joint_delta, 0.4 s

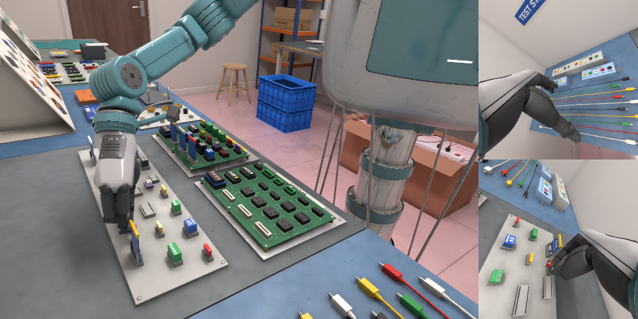R joints 27 43 -28 66 75 -44 -40, 517 -381 36, 5 3 -100, 87 48 6, 0, tips 15 36 124, 16 57 126, 7 44 68. L joints 71 32 -64 114 42 -98 67, 491 113 307, 0 0 -100, -100 0 0, 96, tips 15 12 123, 21 -106 124, 4 -106 125. Torso joints 427. Base. Camera 801 -83 356, -82 -33 -47, -40 91 5

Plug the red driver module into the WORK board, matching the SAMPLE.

R500536504570494463543501t500505498i501495498m500500500 B500500500
